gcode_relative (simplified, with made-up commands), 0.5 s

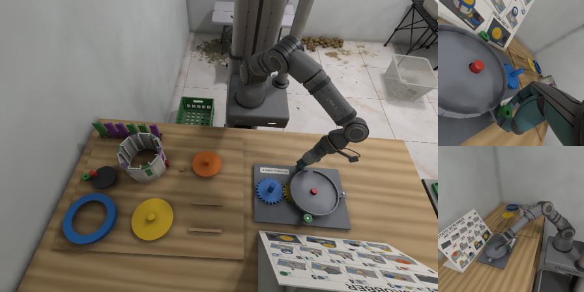R 441 190 901, -16 -11 -98, 51 -86 2, 12, tips 13 22 104, 13 55 105, 5 38 52. Base. Camera 830 -87 1621, -53 -4 -85, -8 100 0

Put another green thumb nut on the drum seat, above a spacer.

G91 G1 X-0.7 Y-0.3 Z-1.1 A0.0 B0.0 C0.0 S15.1
M100 (thumb) -0.5 -15.8 3.9
M100 (index) -1.8 16.5 4.5
